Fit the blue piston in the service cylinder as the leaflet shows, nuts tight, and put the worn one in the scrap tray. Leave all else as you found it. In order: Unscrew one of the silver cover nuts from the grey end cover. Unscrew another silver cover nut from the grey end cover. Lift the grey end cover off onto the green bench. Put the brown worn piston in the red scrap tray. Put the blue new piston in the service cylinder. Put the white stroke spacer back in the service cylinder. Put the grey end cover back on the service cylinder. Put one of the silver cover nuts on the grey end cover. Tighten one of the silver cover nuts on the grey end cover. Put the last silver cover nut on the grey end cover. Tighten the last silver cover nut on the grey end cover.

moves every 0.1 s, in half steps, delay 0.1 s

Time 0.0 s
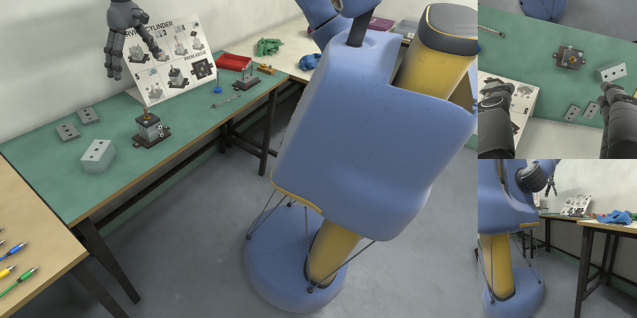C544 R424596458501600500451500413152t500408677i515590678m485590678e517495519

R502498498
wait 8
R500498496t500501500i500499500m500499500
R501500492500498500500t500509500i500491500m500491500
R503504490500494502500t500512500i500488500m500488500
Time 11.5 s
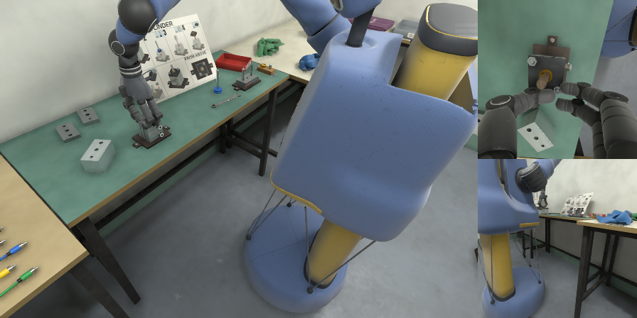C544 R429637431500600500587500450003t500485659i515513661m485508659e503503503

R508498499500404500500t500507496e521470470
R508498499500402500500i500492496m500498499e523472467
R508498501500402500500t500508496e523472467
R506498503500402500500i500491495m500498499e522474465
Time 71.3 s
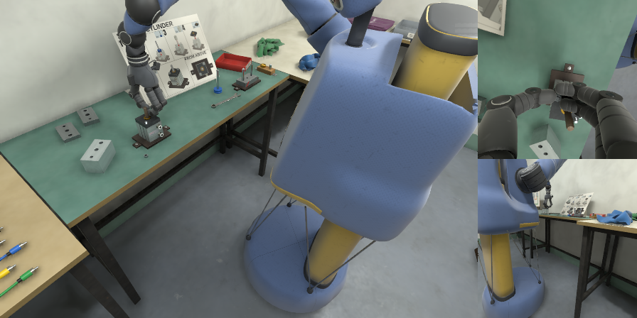C544 R429637450500600500586500449000t500487658i515504656m485515660e505507520

R500498498500438500500t500509495i500501501
R498498498502410500500e513474468
R496498498502404500500t500510494i500500501m500488495
R496498498500402500500t500511493i500499499m500487494e514472462
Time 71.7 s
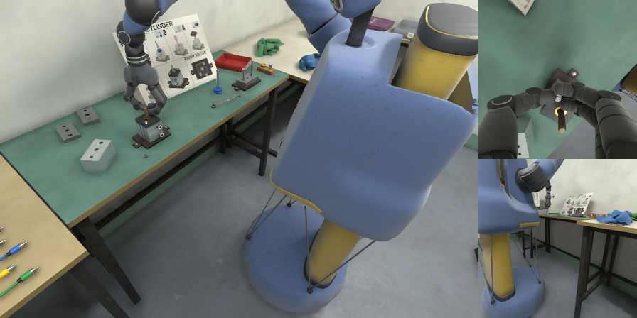C544 R428637450500600500600500495000t500487659i515503656m485515661e507503516

R498498496500400500500i500498498
R498498496502402502500t500512492i500498499m500486493
R498498496500402502500
R498498496500404500500i500498500m500485493e513476456
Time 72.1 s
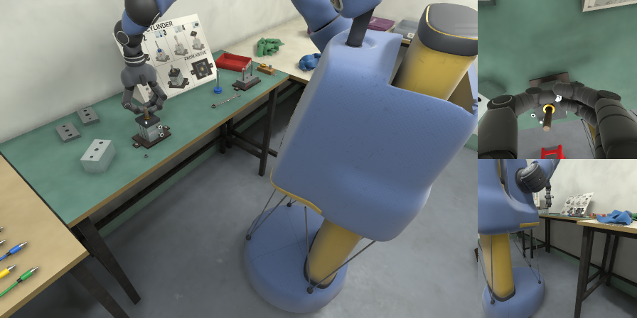C544 R427636449500600500576500565000t500487659i515502655m485515661e510497507

R498498496502402500500
R500498496502424502500t500507497i500499500m500492497
R500498500500460502500t500500499i500501500m500500499e500500498
R500498504498508500500t500499500i500502500m500501500
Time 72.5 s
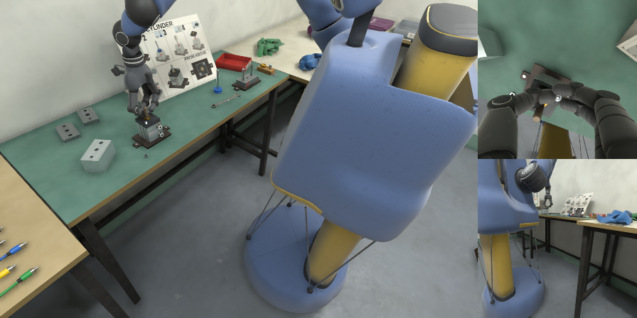C544 R426636448500600501524499597000t500487659i515501656m485514662e513491497

R503498506498560500500t500497500i500503500m500503500
R505496506500590500500t500496500i500504500m500505500
R506498503500600500500t500495499i500509501m500505500
R506498501500600500500t500497499i500510502m500501499e480530542
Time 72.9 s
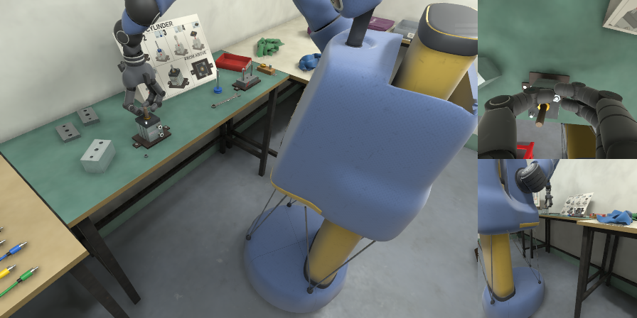C544 R427636450500600500566500576006t500483659i515505656m485518661e511495505

R508498499500598500500i500509503
R508498497500598500500i500506503m500498499
R508500499500600500500i500504502e482534534
R506500497500598500500t500506500i500497502m500495500e483532526
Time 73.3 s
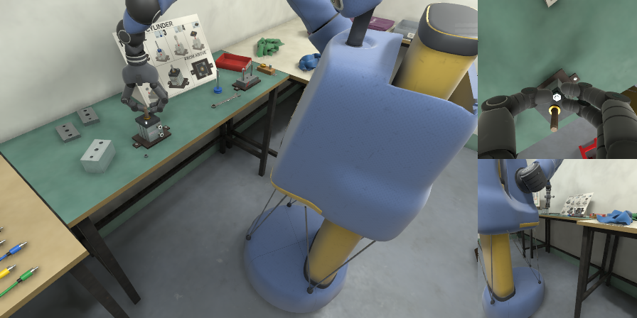C544 R428636450500600500600500509013t500481658i515515659m485518660e508502515

R508500495500598498500i500496501m500495500
R506500495500576498500m500495500
R502500498502536500500t500499500i500495500m500495500
R502498498502508500500i500495500m500499500
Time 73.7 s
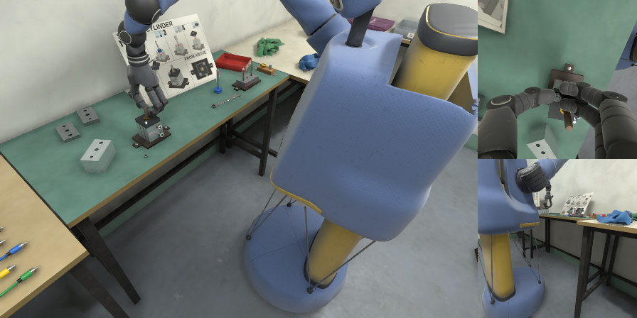C544 R429636450500600500586500449005t500486659i515512660m485514661e504509522

Rt500501499i500498499m500497498
R500500498t500507496i500497497m500494496
Rt500511493i500494495m500491494
Rt500510495i500495497m500491495
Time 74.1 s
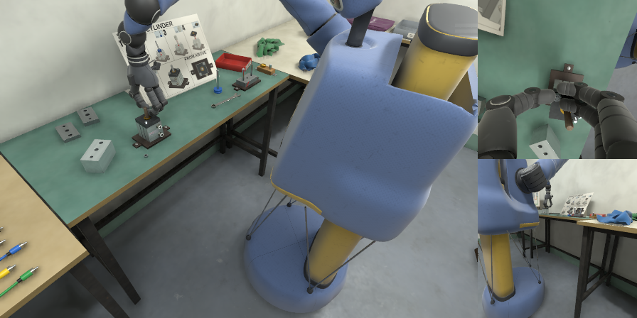C544 R429636450500600500586500448003t500486658i515507658m485514661e504509522

Rt500507497i500499500m500492497
R500500496t500505498i500502502m500493497
Rt500506497i500502501m500492496
Rt500507496i500500499m500491496
Rt500508495i500498499m500490495
R502500496500492500500t500510494i500497498m500488494
